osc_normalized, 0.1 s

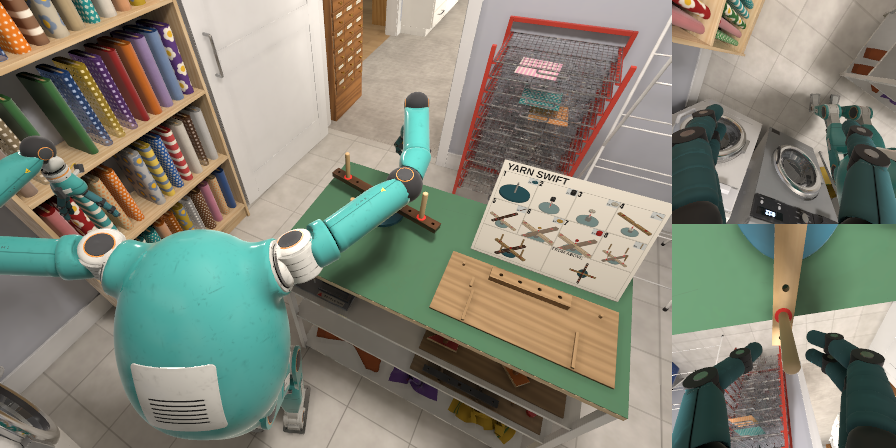R 613 -572 160, 23 -7 -97, 53 84 7, 48, tips 0 -33 145, 12 33 147, -12 32 147. L 301 428 210, 0 0 -100, 0 -100 0, 126, tips 0 75 145, 12 -74 147, -12 -74 147. Base. Camera -404 -374 955, 66 6 -75, 3 -100 -5

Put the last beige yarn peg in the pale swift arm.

[0.000, 0.000, 0.000, 0.000, 0.000, 0.000, 0.21, 0.000, 0.000, 0.000, 0.000, 0.000, 0.000, 0.000, 0.000, 0.000, 0.000, 0.000, 0.000, 0.000, 0.000, 0.000, -1.00, 0.000, 0.000, 0.000, 0.000, 0.000, 0.000, 0.000, 0.000, 0.000, 0.000, 0.000, 0.000]
